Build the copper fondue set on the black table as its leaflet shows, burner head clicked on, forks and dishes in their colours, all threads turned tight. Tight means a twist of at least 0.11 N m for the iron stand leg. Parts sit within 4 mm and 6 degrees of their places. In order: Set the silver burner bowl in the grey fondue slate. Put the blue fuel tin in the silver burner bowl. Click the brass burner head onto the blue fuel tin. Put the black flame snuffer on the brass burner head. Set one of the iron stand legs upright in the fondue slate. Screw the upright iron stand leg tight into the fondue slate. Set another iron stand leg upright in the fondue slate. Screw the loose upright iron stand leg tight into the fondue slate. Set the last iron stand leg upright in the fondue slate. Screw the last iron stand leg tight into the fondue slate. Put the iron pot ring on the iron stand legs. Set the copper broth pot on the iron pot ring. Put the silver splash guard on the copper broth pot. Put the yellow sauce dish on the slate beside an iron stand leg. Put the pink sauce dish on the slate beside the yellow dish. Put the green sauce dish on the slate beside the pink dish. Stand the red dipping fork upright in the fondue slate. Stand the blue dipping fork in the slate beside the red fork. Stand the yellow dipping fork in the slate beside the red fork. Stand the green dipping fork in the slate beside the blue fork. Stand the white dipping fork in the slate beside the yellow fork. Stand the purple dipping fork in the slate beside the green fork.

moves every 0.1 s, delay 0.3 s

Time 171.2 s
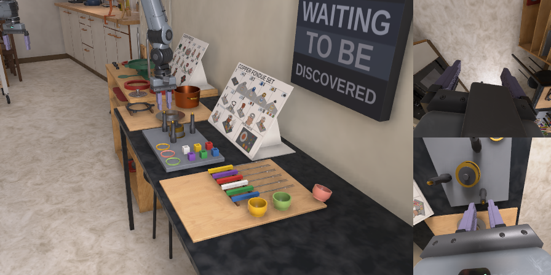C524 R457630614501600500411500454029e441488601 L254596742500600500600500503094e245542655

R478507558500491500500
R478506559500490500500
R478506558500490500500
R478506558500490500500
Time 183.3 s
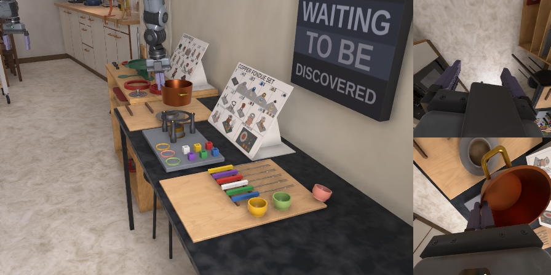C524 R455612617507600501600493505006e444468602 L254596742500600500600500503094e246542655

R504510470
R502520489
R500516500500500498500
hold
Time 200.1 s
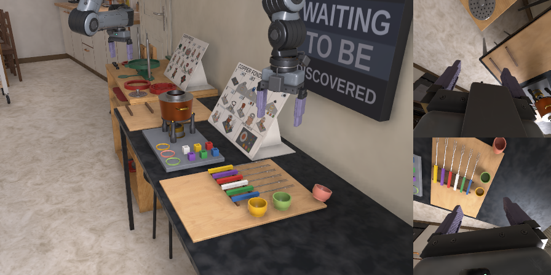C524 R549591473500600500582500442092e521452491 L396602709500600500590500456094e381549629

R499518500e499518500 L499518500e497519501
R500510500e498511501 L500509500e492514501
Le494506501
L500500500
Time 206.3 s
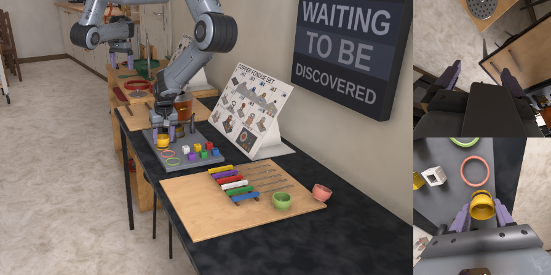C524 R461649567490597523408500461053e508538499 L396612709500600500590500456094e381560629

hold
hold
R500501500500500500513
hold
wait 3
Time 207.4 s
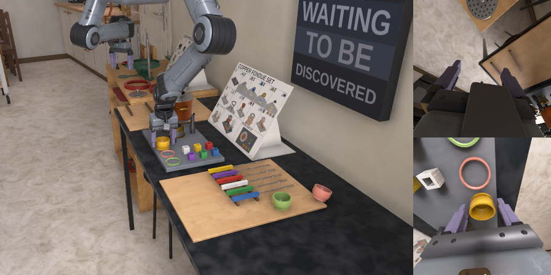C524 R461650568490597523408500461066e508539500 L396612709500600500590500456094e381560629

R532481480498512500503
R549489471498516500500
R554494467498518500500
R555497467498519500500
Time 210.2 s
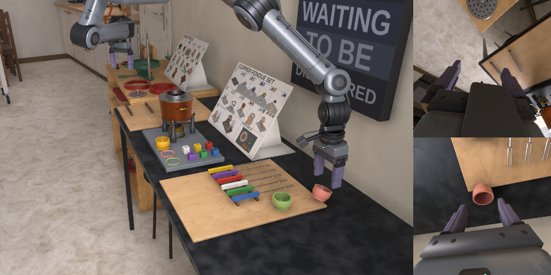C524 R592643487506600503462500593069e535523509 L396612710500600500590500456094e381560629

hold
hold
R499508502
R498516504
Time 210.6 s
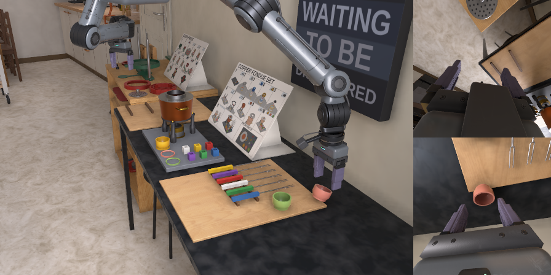C524 R592642487507600502462500592069e535523509 L396612709500600500590500456094e381560629

R496518504
R495515500
R495514497
R495513498500500500476
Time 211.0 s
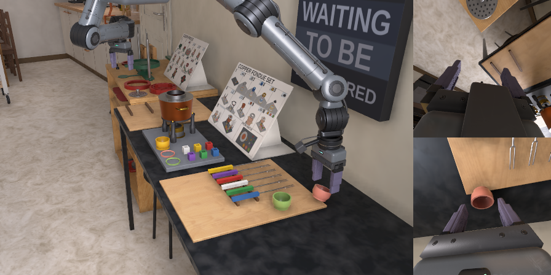C524 R591648488507600503462500592069e536528513 L396612709500600500590500456094e381560629

R497508500
hold
hold
hold
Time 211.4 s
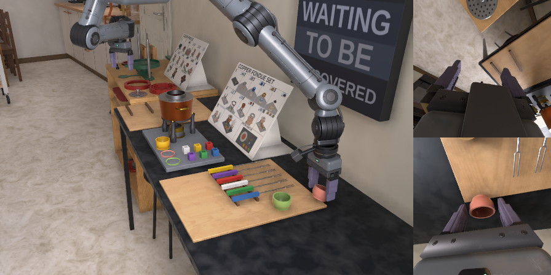C524 R589653487506600503462500592069e535535519 L396612709500600500590500456094e381560629

hold
R499499500
R499489499500499500500
R500477500500497500504
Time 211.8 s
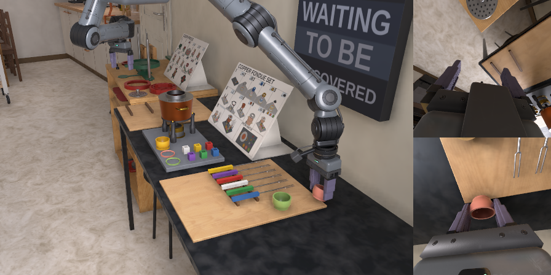C524 R589653487507600503462500592052e535535519 L396612709500600500590500456094e381560629

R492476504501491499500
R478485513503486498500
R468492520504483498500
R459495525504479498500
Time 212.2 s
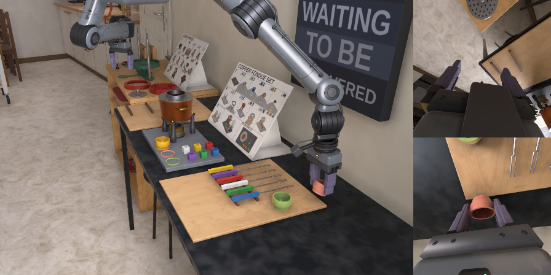C524 R588646487507600503456501590052e532523505 L397613709500600500590500456094e381560629

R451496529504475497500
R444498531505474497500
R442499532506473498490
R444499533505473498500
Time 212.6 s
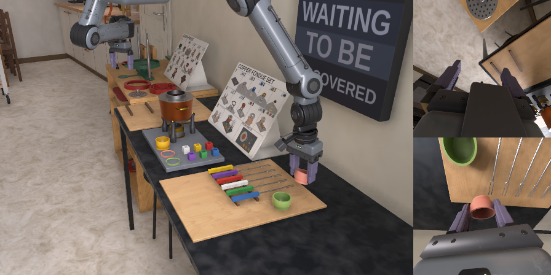C524 R571643498509599510430499571053e527507494 L397612709500600500590500456094e381560629

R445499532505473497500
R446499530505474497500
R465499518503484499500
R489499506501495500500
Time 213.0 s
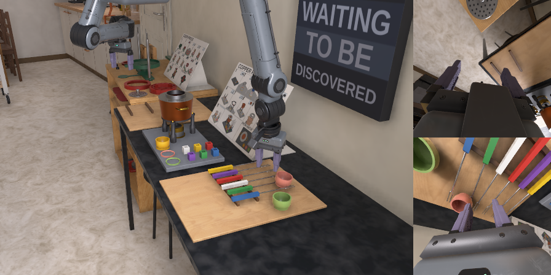C524 R546642512507598521407498537043e526500491 L396612709500600500590500456094e381560629

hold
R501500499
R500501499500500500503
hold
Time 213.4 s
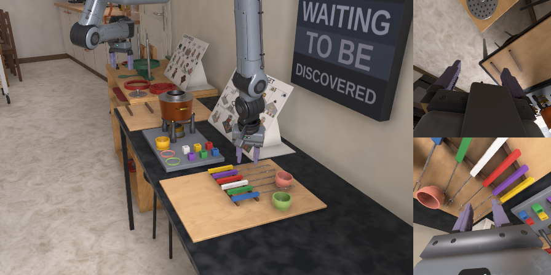C524 R537642517505597524403499523043e526499491 L397612709500600500590500456094e381560629

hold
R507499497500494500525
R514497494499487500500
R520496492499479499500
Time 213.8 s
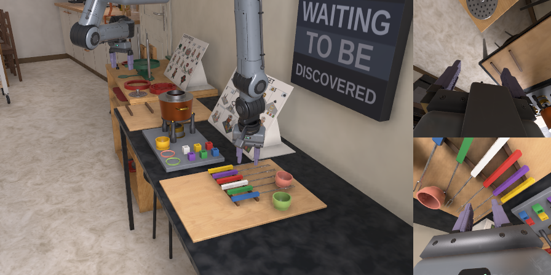C524 R537642517505597524403499523045e526499491 L396612709500600500590500456094e381560629

R521496491499473500500
R522497490498470500500
R522496489498468499500
R522496490499468499500
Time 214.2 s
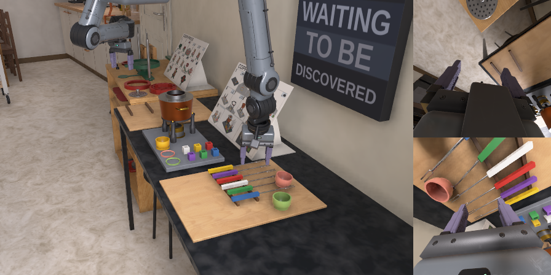C524 R544640513498597523400499493068e526499492 L396612709500600500590500456094e381560629

R522496490499469500500
R522496490499469499500
R522497489499468499500
R522497489498469499500
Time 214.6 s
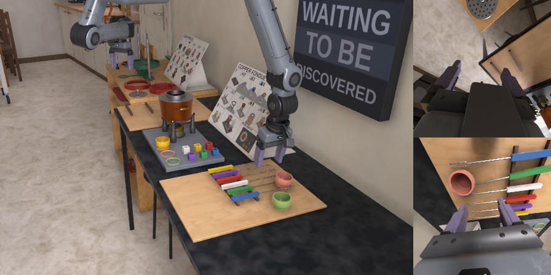C524 R554639509489598518415500447068e528502493 L396612709500600500590500456094e381560629

R521499491499471499500
R514508493499480499500
R506516496499490499500
R501512499500496500500
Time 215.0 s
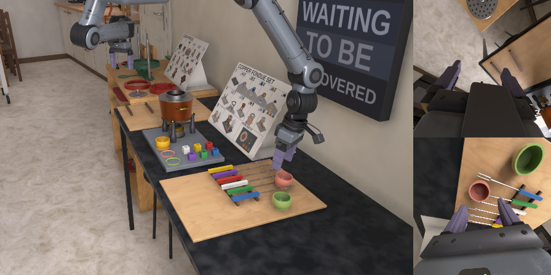C524 R564637504484598510448500414068e530508496 L396612709500600500590500456094e381560629

R501504500500499500500
hold
hold
hold
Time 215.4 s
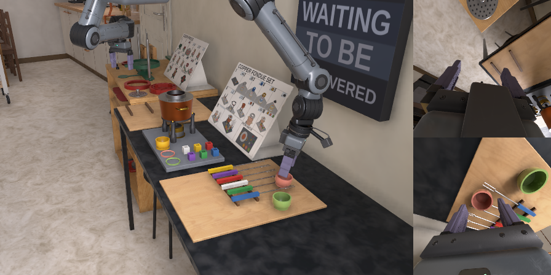C524 R566642503483598508457500410068e531514499 L396612709500600500590500456094e381560629

hold
hold
R499510501
R497520501
R496522503
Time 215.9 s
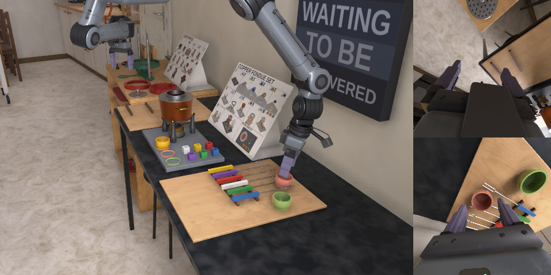C524 R566642503483598508457500410068e531514499 L396612709500600500590500456094e381560629

R497517502500500499477
R499509500
R499503499
hold
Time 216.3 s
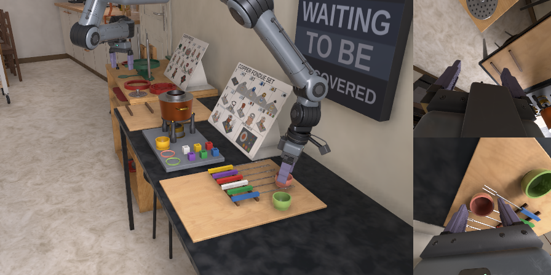C524 R564650504483598508456500410068e530521503 L396612709500600500590500456094e381560629

hold
hold
R500497500
R500485500
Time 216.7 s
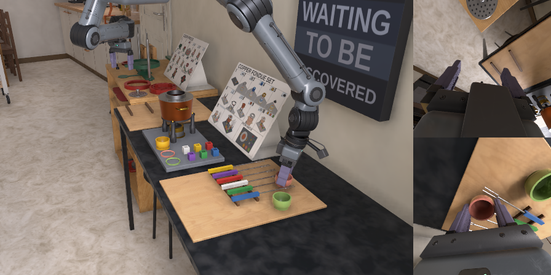C524 R564651504484598508456500410053e530522503 L396612709500600500590500456094e381560629

R497474501499501500500
R479477509499502499500
R458487522499503498500
R445495528499503498500
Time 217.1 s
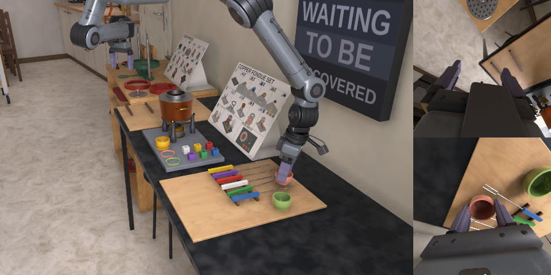C524 R563645504484599507456500410053e530515499 L396612709500600500590500456094e381560629

R444497529499503498500
R444497529499503498500
R444498529499503498500
R444499528499504498500
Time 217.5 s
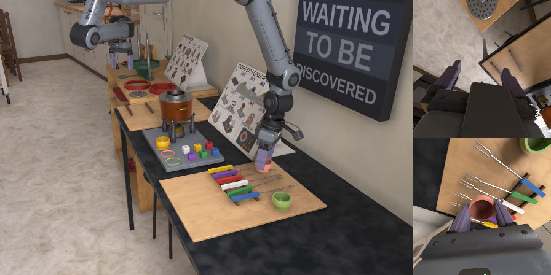C524 R542641515488599506452499412053e527503493 L396612709500600500590500456094e381560629

R444498528499504497500
R444498528499503497500
R444498529499503498500
R444498529499503498500
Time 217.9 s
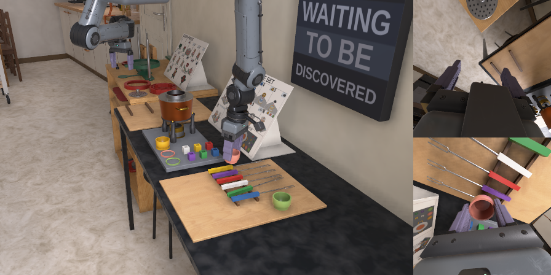C524 R517640527492600504447499415053e526502492 L396612709500600500590500456094e381560629

R444499528499503498500
R444499528499503497500e483533502
R445499528499503497500e478537503
R449501527499503498500
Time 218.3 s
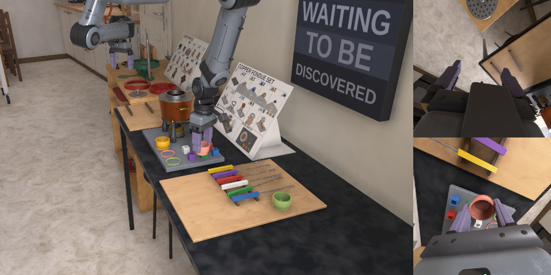C524 R493639540496600502443500418053e520512491 L396612709500600500590500456094e381560629

R454505522498503498500
R473514513
R490521505
R500515501
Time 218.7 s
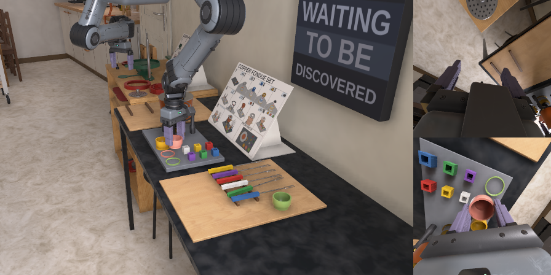C524 R470640551500600500439500421053e509529493 L396612709500600500590500456094e381560629

hold
hold
hold
hold
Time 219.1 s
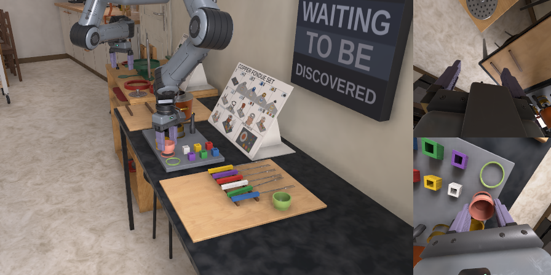C524 R467646553500600500439500421053e505534495 L396612709500600500590500456094e381560629

R500507500
R500512500
R500509500
hold
hold
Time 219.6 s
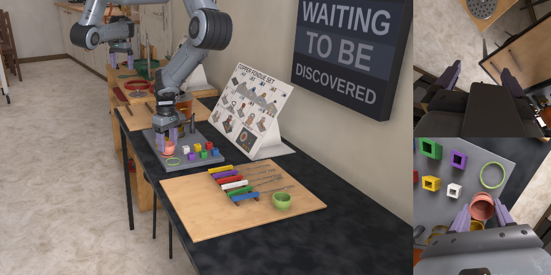C524 R467649553500600500439500421053e505535496 L396612709500600500590500456094e381560629

hold
hold
R501501500500500500513
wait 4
R500500500
R499492500
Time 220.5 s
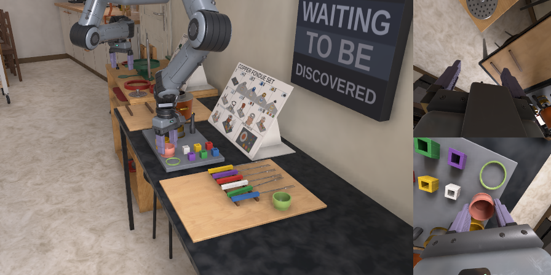C524 R467649553500600500439500421057e504536496 L396612709500600500590500456094e381560629

R500479500
R510475491
R527481476
R540489465500500500503
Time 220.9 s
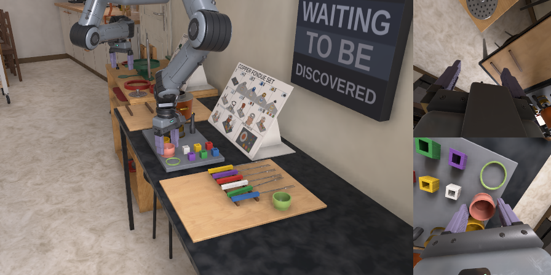C524 R467647553500600500439500421066e505533495 L396612709500600500590500456094e381560629

R546494461
R546497460
R546497460
R547497459500500500503
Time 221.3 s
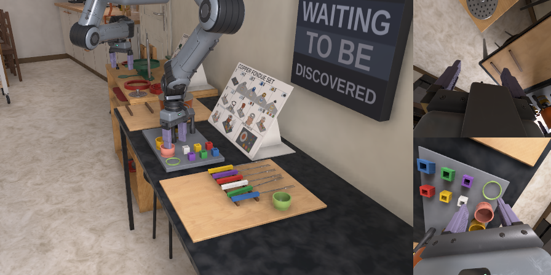C524 R480640542500600500439500421066e516516490 L397612709500600500590500456094e381560629

R547497459
R547498460
R546498460
R546497460
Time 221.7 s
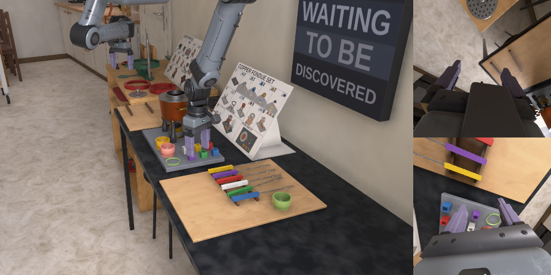C524 R501638524500600500439500421069e524501490 L396612709500600500590500456094e381560629

R546497460
R546497460
R547497460
R547497459
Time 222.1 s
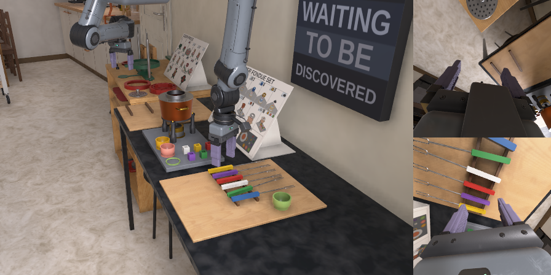C524 R522637506500600500439500421069e527492491 L396612709500600500590500456094e381560629

R546497460
R544499462
R540503465
R529510475
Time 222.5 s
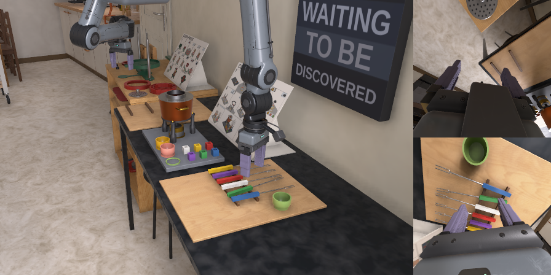C524 R542636488500600500439500421069e527492491 L396612709500600500590500456094e381560629

R514519488
R503519498
R499510501499500500500
hold
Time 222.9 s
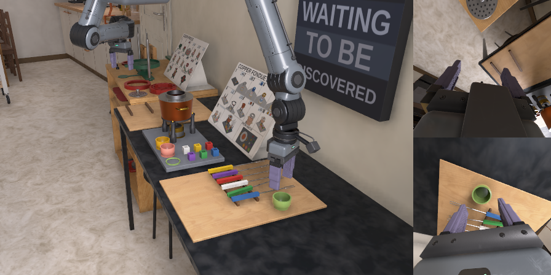C524 R558639475500600501439501421069e526503492 L397612709500600500590500456094e381560629

hold
R500500500
hold
hold
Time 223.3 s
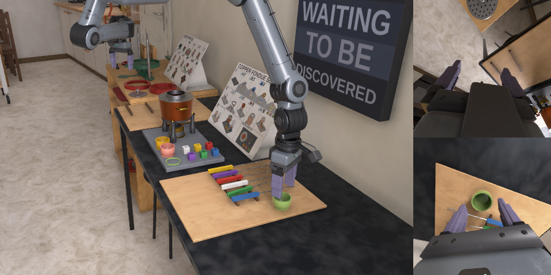C524 R558642475500600500439500421069e525505492 L396612709500600500590500456094e381560629

R500511500
R500522500
R499524501
R500518500500500500476
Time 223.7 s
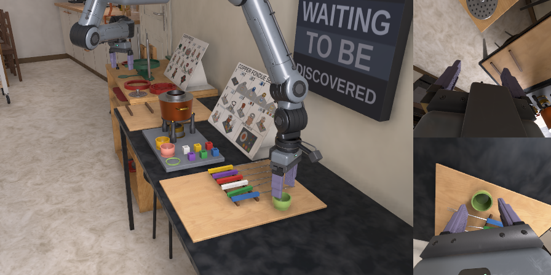C524 R558643474500600500439500421069e525508493 L396612709500600500590500456094e381560629

R501510500
hold
hold
hold
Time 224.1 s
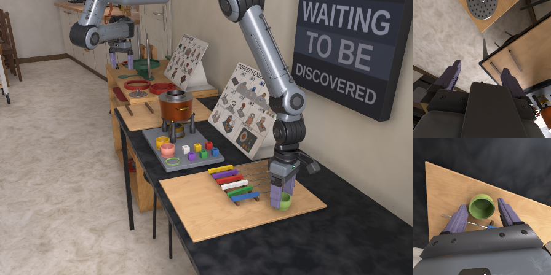C524 R558652475500600500439500421069e524517495 L396612709500600500590500456094e381560629

hold
R500498500
R500486500
R497475501
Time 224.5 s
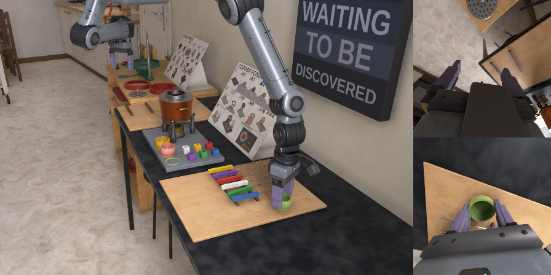C524 R558652475500600500439500421053e524517495 L396612709500600500590500456094e381560629

R482476512
R464485527
R453493536
R451497537
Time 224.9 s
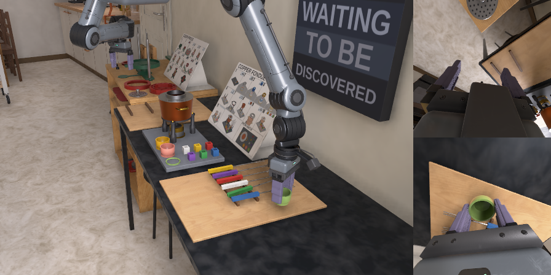C524 R556645475500600499439500421053e525505492 L397612709500600500590500456094e381560629

R451498537
R451498537
R451498537
R451498537
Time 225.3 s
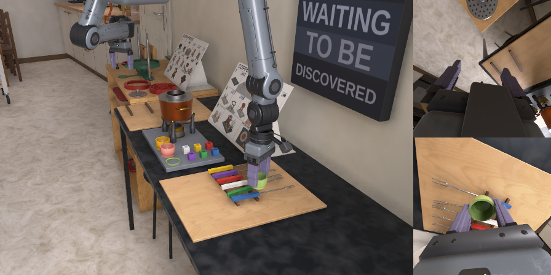C524 R536642491500600500439500421053e526497491 L396612709500600500590500456094e381560629

R451498537
R451498537
R451498537
R451498536
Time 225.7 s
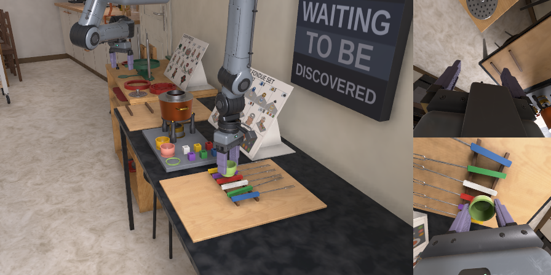C524 R514641507500600500439500421053e524498490 L396612709500600500590500456094e381560629

R451498536
R452498536
R455501534e481532501
R462506529e481534504
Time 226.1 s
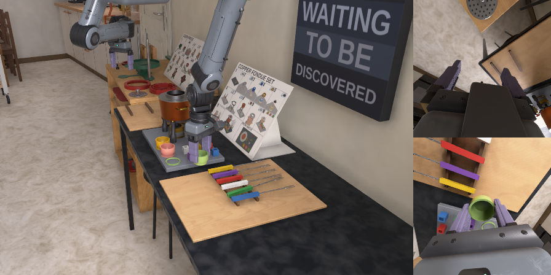C524 R492640524500600500439500421053e519508489 L396612709500600500590500456094e381560629

R478514518
R492520506
R500514500
R501505500
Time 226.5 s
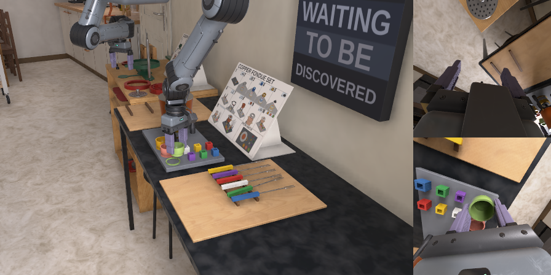C524 R474642537500600500439500421053e511521490 L396612709500600500590500456094e381560629

hold
hold
hold
R500506500
